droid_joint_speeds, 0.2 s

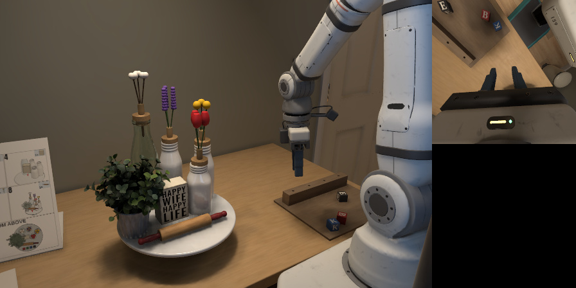R joints 9 5 135 -4 46 -60, 373 -63 194, -11 -3 -99, -80 60 7, 34. Torso joints 561. Base. Camera -209 559 591, 79 -49 -37, -53 -85 0

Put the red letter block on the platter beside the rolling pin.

[0.43, 0.43, -0.15, -0.44, 0.07, 0.43, 0.69, 0.000, 0.000, 0.000, 0.00]
